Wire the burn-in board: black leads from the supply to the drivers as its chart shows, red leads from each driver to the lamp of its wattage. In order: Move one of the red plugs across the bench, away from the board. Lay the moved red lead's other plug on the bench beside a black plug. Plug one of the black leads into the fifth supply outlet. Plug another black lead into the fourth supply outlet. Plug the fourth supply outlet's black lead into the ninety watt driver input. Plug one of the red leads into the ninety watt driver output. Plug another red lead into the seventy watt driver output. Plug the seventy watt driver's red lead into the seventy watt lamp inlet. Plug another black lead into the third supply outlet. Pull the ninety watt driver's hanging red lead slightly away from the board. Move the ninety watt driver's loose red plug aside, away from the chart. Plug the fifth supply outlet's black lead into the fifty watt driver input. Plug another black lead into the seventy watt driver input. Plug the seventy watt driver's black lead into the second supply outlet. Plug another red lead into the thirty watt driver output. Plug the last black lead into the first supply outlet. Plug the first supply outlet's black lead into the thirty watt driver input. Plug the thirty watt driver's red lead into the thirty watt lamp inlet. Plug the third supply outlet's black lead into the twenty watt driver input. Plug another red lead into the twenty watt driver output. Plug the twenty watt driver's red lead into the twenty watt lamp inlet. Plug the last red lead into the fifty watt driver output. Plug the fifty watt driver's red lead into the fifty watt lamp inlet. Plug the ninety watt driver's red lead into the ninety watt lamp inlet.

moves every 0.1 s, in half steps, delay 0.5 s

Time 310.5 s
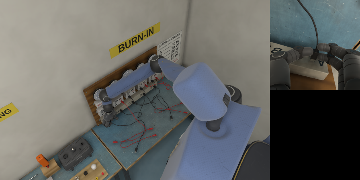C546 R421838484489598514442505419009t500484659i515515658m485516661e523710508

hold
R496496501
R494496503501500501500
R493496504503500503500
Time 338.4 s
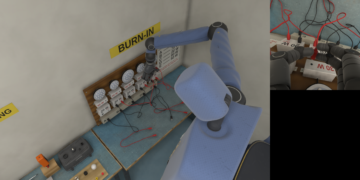C546 R506783551493599510438503422005t500485658i515513660m485513661e615668526

R490498507
R494498506
R494498503
R496498501
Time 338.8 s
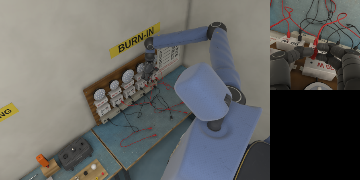C546 R505783553493599510441504419005t500485658i515513660m485513661e613668526

R496496501
R496496501t500510495i500493496m500490495
R496496501t500511494i500492496m500489494
Rt500512493i500491495m500488493
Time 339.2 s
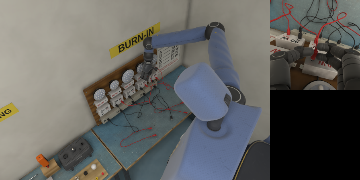C546 R503784555493599511442504419005t500486658i515513660m485513661e611668526

hold
hold
R494496503504500504500t500514492i500490494m500486492
R492498506509500508500
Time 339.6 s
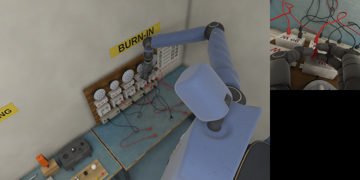C546 R503784556493599511442505419005t500486658i515513660m485513661e610668526

R492496509509500508500
R489496509507500507500
R486496512
R487496510503500503500
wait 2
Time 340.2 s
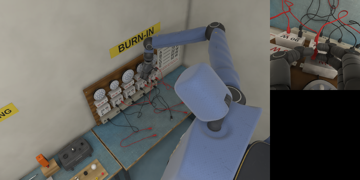C546 R502784556490598514441506419004t500486658i515513659m485513661e613669526

R493496504
R496496499
R499496499
R500496497
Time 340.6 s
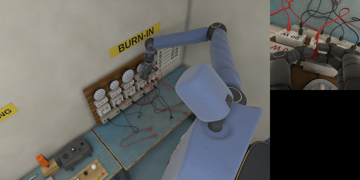C546 R501784557487598517441506419005t500486658i515513659m485513661e614669526

hold
hold
Rt500512493i500491496m500488493
Rt500503497i500499499m500497497
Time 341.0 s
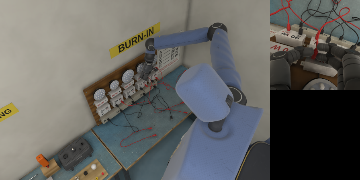C546 R501784557487598517441506419005t500486658i515513659m485513661e614670526

Rt500493500i500507501m500506499
Rt500490501i500509501m500509499
Rt500490501i500509501m500510499
R501498496m500506500
Rt500498500i500502500
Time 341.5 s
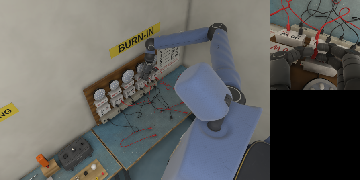C546 R501784557487598517441506419005t500486658i515513659m485513661e615670526

hold
R504494493
R508488489
R517480477
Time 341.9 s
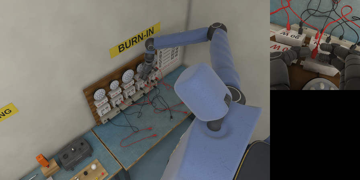C546 R501784557487598517441506419025t500476659i515523660m485523660e614670526

R529470464
R540466450499492499500e544490489
R553464440499482499500
R558470431500468500500
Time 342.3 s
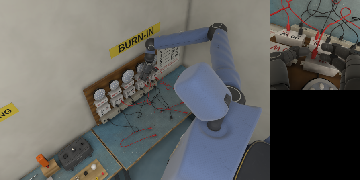C546 R502783556487598517441506419025t500475659i515523660m485523660e616669525

R568484424499456499500
R571492424499446499500
R567498428499442499500
R561504431499440499500
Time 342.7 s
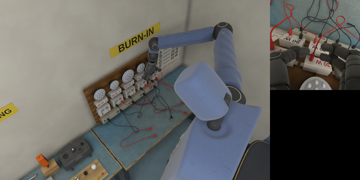C546 R510777547486598516446506416025t500475659i515523660m485523660e626667523

R555512437499440499500
R553520440499438499500
R547528443496438499500
R543538447497438500500
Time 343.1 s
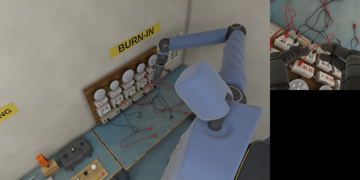C546 R525775531481598510484507402025t500475659i515523660m485523660e644670516

R539544451499438499500
R535550456499440499500
R532554458499438499500
R529558461500438500500
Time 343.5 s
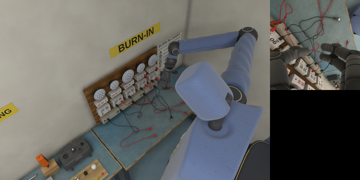C546 R534780520479598502523507403025t500475659i515523660m485523660e656672510

R525560463500438500500
R521564467500440500500
R519570469500440500500e473506516
R518574470500440500500e462508522
